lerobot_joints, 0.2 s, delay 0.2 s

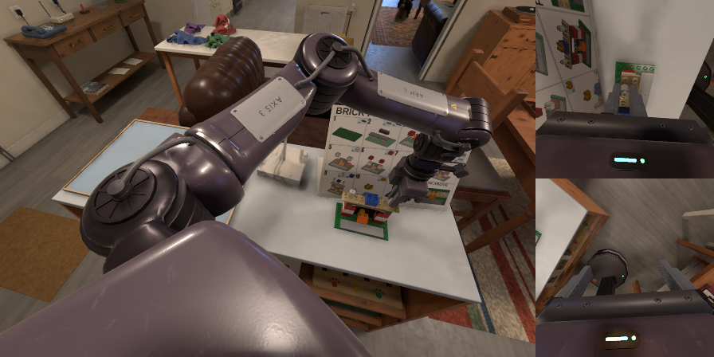R joints -23 140 34 102 -77 42 138, 471 -304 352, 3 -1 -100, -10 -100 1, 110. L joints 100 16 -118 65 -71 19 88, 597 135 109, 0 0 -100, -78 -63 0, 14. Torso joints 769. Base. Head 54 50. Camera 101 61 635, 37 52 -77, 81 -59 0
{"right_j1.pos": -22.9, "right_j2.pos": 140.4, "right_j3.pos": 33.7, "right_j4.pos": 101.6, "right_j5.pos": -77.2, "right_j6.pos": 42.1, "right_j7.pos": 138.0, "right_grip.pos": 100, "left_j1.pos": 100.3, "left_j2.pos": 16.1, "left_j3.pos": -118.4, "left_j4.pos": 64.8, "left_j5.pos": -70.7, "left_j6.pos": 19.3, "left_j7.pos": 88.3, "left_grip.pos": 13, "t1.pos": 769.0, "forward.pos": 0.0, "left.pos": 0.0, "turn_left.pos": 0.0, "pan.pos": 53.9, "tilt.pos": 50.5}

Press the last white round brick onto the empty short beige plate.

{"right_j1.pos": -22.7, "right_j2.pos": 140.4, "right_j3.pos": 33.7, "right_j4.pos": 101.7, "right_j5.pos": -77.3, "right_j6.pos": 42.1, "right_j7.pos": 138.0, "right_grip.pos": 100, "left_j1.pos": 100.3, "left_j2.pos": 16.2, "left_j3.pos": -118.4, "left_j4.pos": 65.0, "left_j5.pos": -70.6, "left_j6.pos": 19.2, "left_j7.pos": 88.4, "left_grip.pos": 27, "t1.pos": 769.0, "forward.pos": 0.0, "left.pos": 0.0, "turn_left.pos": 0.0, "pan.pos": 53.9, "tilt.pos": 50.4}
